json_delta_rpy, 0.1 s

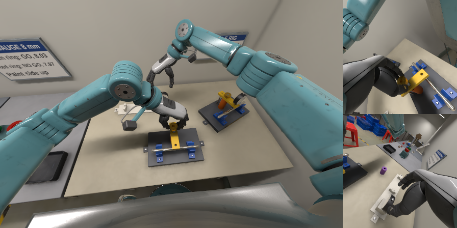R 569 -8 952, -13 0 -99, -5 100 1, 66, tips 15 6 125, 21 87 125, 4 87 125. L 356 -36 949, 0 0 -100, 0 100 0, 21, tips 15 -28 124, 21 -64 125, 4 -65 124. Base. Head -6 55. Camera 157 -7 1309, 57 -6 -82, -10 -99 0

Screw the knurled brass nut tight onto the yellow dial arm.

{"right": {"position": {"x": 0.5, "y": 0.2, "z": -1.0}}, "left": {"position": {"x": 0.5, "y": -0.8, "z": -0.5}, "grip": 0.07}}
